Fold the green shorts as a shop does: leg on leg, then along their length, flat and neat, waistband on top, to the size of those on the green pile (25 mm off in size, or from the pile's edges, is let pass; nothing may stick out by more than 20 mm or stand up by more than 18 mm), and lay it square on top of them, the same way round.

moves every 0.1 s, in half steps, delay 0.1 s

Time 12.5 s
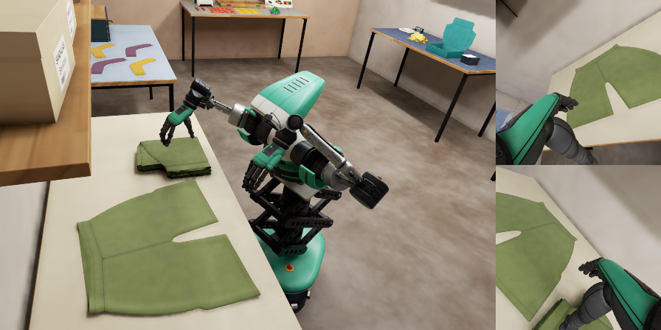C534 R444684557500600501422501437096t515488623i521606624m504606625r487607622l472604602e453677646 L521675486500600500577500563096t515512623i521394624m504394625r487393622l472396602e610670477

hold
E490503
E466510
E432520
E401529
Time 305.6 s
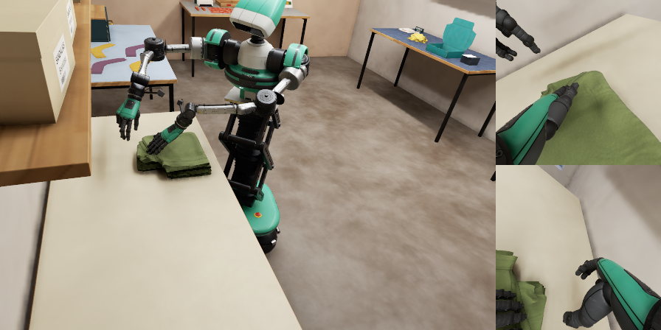C534 R390692576490599502480500402072t515503624i524590626m506590626r490540566l479539560e393637683 L425722605504597526591486539030t556396574i527356597m503346602r482355597l460377585e529662612

Lm504506506
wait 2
L503508510
Lm503506506
L503508510
L501508512
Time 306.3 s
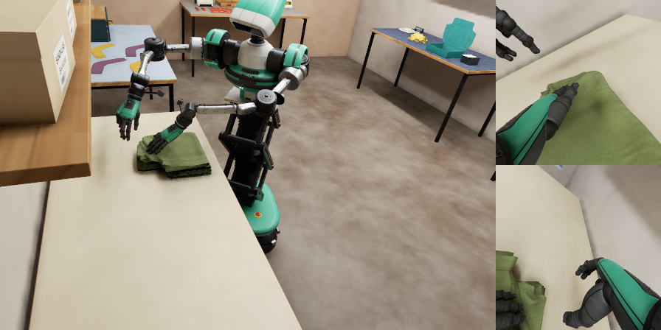C534 R390692576490599502480500402072t515503624i524590626m506590626r490540566l479539560e393637683 L425722605504597526591486539030t556396574i527356597m505347602r483355598l460377585e529662612

L502510513r501504504
L502510513
hold
L501508512
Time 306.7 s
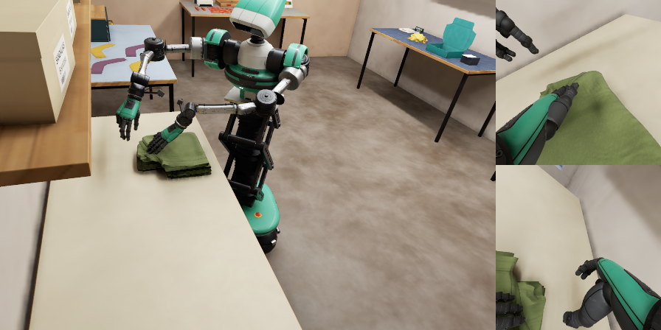C534 R390692576490599502480500402072t515503624i524590626m506590626r490540566l479539560e393637683 L425722606504597526591486539030t556396574i527356597m505347602r483355597l460377585e529662612

Lm503506506
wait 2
L503506508
L502504506
L504502505
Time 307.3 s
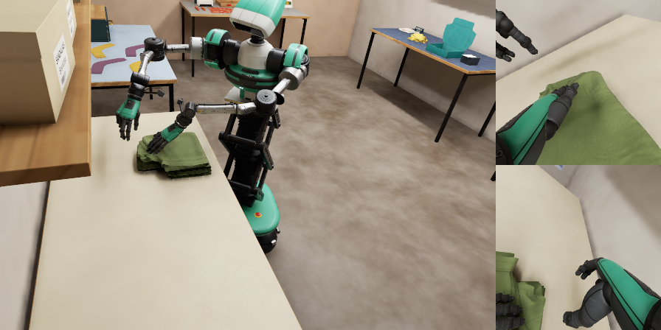C534 R390692576490599502480500402072t515503624i524590626m506590626r490540566l479539560e393637683 L425722607504597526591486539030t556396574i527356597m505347602r483355597l460377585e529662612

L504500505m502505505
L502500503
L504498502
L503496500m501503504r500502503
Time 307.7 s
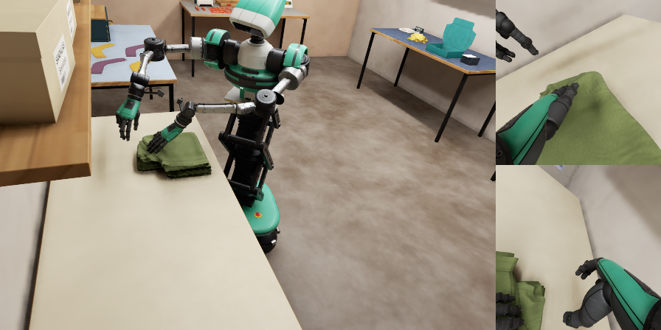C534 R390692576490599502480500402072t515503624i524590626m506590626r490540566l479539560e393637683 L425721607505596526591485539029t556396574i527356597m506348603r483356598l460377585e529662612

L503494500
L502492499m500501502r499501501
L503492498
L502488496497500500500m499500500
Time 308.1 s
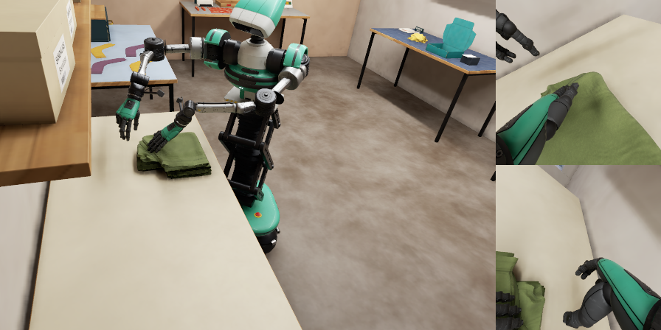C534 R390692576490599502480500402072t515503624i524590626m506590626r490540566l479539560e393637683 L425720606506596527591483538028t556396574i527356597m506349605r483357600l460377585e529661612

L502486496496498501500m499499499r499499499
L502484496493498500500m499498497r499498498
L504486495490496503500m499498497r500498498
L504488495490496503500r500499498
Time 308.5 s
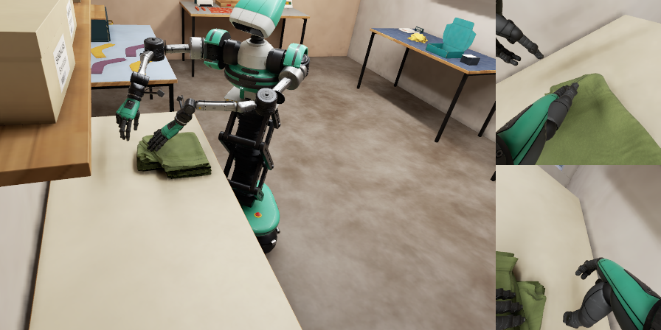C534 R390692576490599502480500402072t515503624i524590626m506590626r490540566l479539560e393637683 L426717605506597524591485539029t556396574i527356597m505349604r482357599l460377585e530660611

L504492495490496503500m499499499
L504496492487494502500m500499499
L504502489484492502500e507490492
L504508489481488502500e505490494
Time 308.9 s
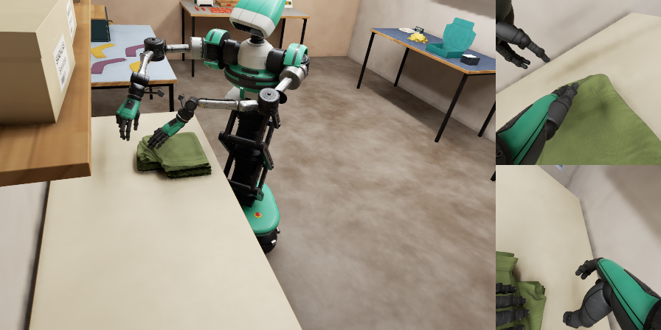C534 R390692576490599502480500402072t515503624i524590626m506590626r490540566l479539560e393637683 L426716603503599516589491544030t556396574i527356597m504347602r482356597l460377585e532659609

L503512488480486503500
L503516488478486501500
L503518488480486500500e496514508
L502520489483486501500e494522512
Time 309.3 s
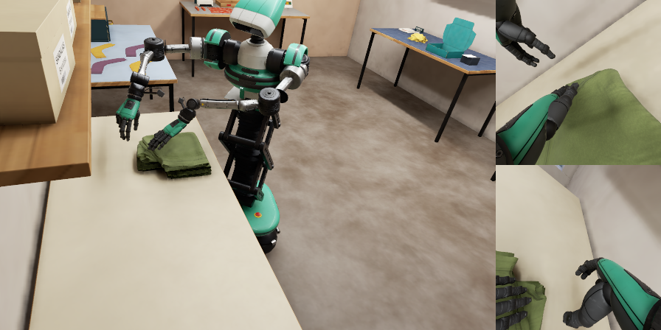C534 R390692576490599502480500402072t515503624i524590626m506590626r490540566l479539560e393637683 L427718600500600501585499553030t556396574i527356597m504347602r482356597l460377585e533658608

L500520493486488501500e494522512
L498520494490492500500e491516512
L496520495496496501500
L494520495497496500500
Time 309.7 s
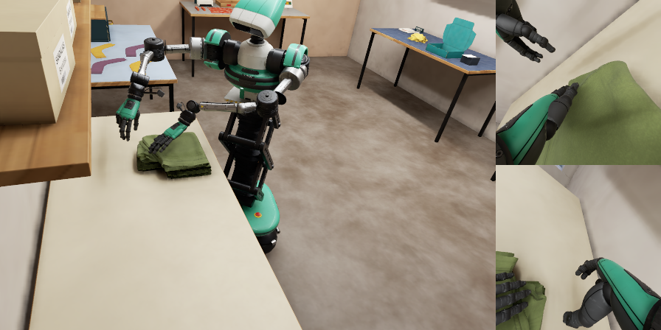C534 R390693576490599502480500402072t515503624i524590626m506590626r490540566l479539560e393637683 L427723598500600491580505560030t556396574i527356597m504347602r482356597l460377585e531662610

L493522498497496500500e491518517
L495518496e495522516
L496512495e497516512
L494506495e494508509
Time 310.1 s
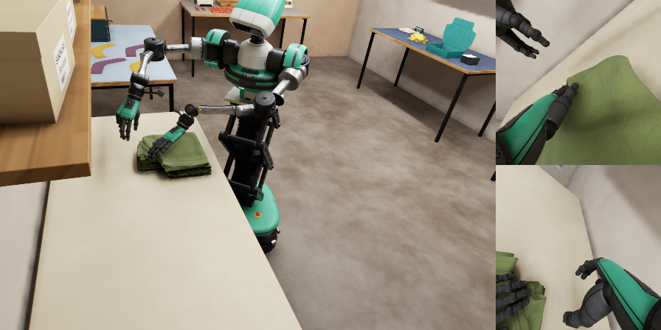C534 R390692576490599502480500402072t515503624i524590626m506590626r490540566l479539560e393637683 L425727597500599489578507562030t556396574i527356597m504347602r482356597l460377585e529666614

L494502495
L494502495
L492500493
L491500494
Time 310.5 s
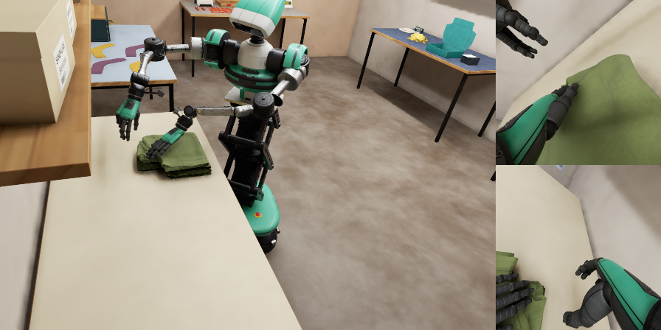C534 R390693576490599502480500402072t515503624i524590626m506590626r490540566l479539560e393637683 L424728596500599489578507562030t556396574i527356597m504347602r482356597l460377585e528667615

L491500494
L492500493
L492500493
L491498494
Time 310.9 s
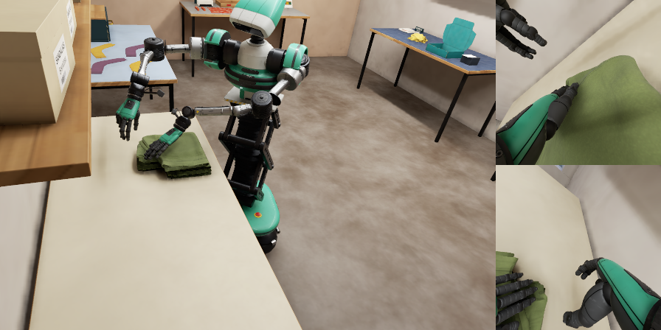C534 R390692576490599502480500402072t515503624i524590626m506590626r490540566l479539560e393637683 L422728594500599489578507562030t556396574i527356597m504347602r482356597l460377585e526666617

L491498494
L494500495
L494500495
L492500496
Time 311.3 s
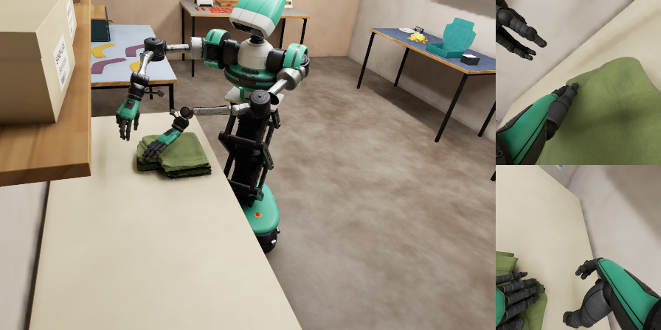C534 R390692576490599502480500402072t515503624i524590626m506590626r490540566l479539560e393637683 L420728593500599489578507562030t556396574i527356597m504347602r482356597l460377585e524665618

L492500496
L494500495
L494500495
L494500495
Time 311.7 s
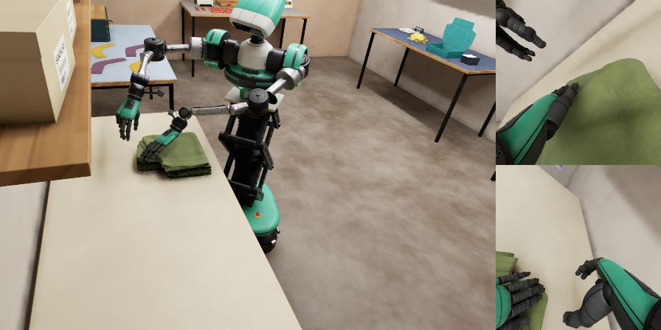C534 R390692576490599502480500402072t515503624i524590626m506590626r490540566l479539560e393637683 L419728592500599489578507562030t556396574i527356597m504347602r482356597l460377585e522665620

L495498496
hold
hold
hold
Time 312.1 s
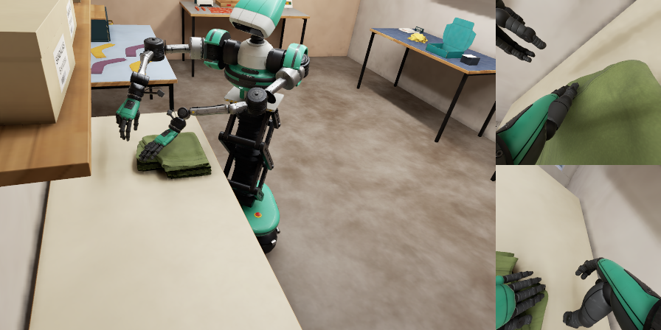C534 R390692576490599502480500402072t515503624i524590626m506590626r490540566l479539560e393637683 L417728591500599489578507562030t556396574i527356597m504347602r482356597l460377585e520664621

L500504500498500501500
L500506500
L499510498497500502500
L497510500
L497512500497498502500
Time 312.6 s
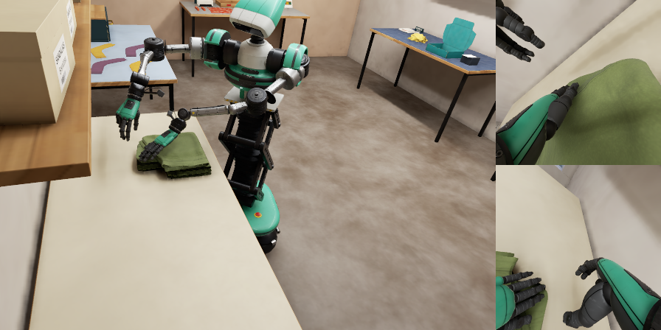C534 R390692576490599502480500402072t515503624i524590626m506590626r490540566l479539560e393637683 L417729591499599487578509562030t556396574i527356597m504347602r482356597l460377585e520665621

L497512500495498504500
L499514498497500502500m500501501
L499516498498500501500i500501500
L500514500498500501500m501502502
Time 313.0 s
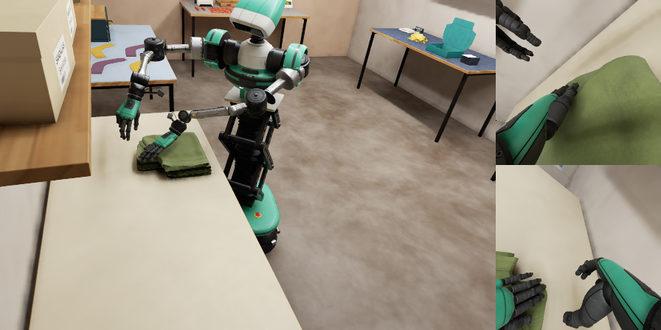C534 R390692576490599502480500402072t515503624i524590626m506590626r490540566l479539560e393637683 L416731591496599484578513562031t556396574i527356596m504345600r482356597l460377585e520666622

L500514500499500498500m501502503
Li501502503m502503504
Lm502504505
Li502503504m502505506
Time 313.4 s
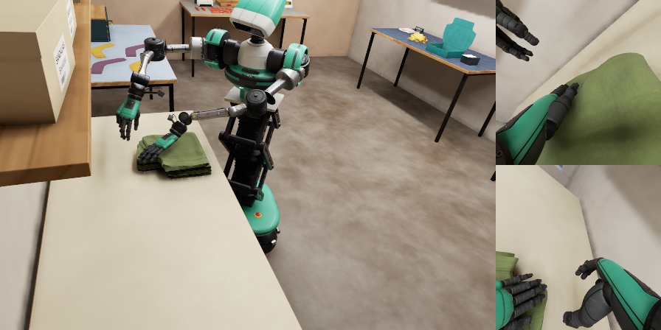C534 R390692576490599502480500402072t515503624i524590626m506590626r490540566l479539560e393637683 L416733591494598482577516562032t556396574i526355594m503344599r482356597l460377585e520667623

Lm502505506
Li502504504m502505507
Li502504504m503506507
Li502504505
hold
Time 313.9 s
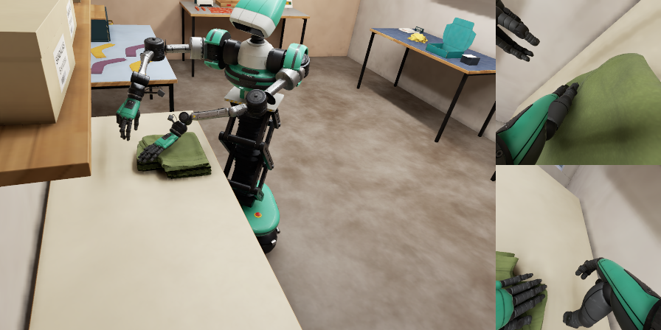C534 R390692576490599502480500402072t515503624i524590626m506590626r490540566l479539560e393637683 L416733590493598482577517562031t556396574i526356595m503345600r482356597l460377585e520667623

Lm503506507
Lm503507507
Li502504505
Lm503507507
hold
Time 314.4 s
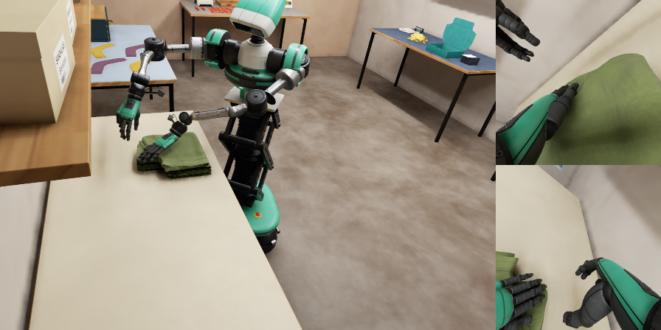C534 R390692576490599502480500402072t515503624i524590626m506590626r490540566l479539560e393637683 L416732590493598482577517562030t556396574i527356596m504346601r482356597l460377585e520667623

Li502504503m503507508
L503504500i502503503
L503498500i502504504
L503490500i501504504
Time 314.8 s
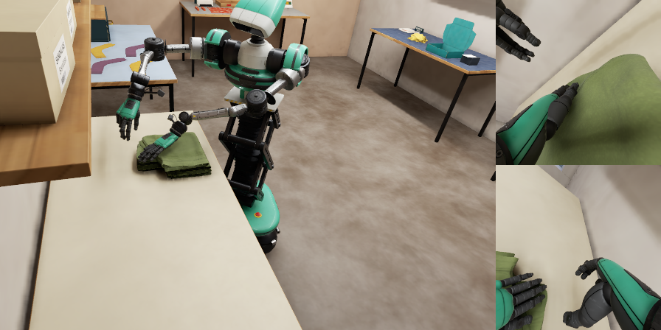C534 R390692576490599502480500402072t515503624i524590626m506590626r490540566l479539560e393637683 L416732590493598482577517562029t556396574i528357597m505347602r482356597l460377585e520667622

L503486500
L503482500503502498500i499502501m501505505
L504478502i499499499m500503502
L503476500i499497497m499499499
